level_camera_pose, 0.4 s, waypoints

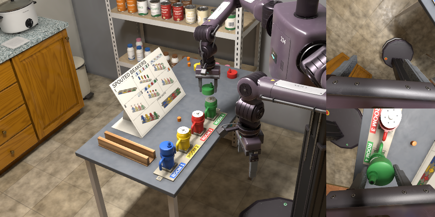R 135 1004 1552, 0 100 0, -98 0 21, 58. L 202 884 924, 0 100 0, -12 0 99, 110. Base. Camera 1183, -5 58 82, 100 8 0
R534751638500600500402500521058 L551721481500600500488500599110 B500500500

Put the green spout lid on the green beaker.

R537756640500600500403500526051 L550721481
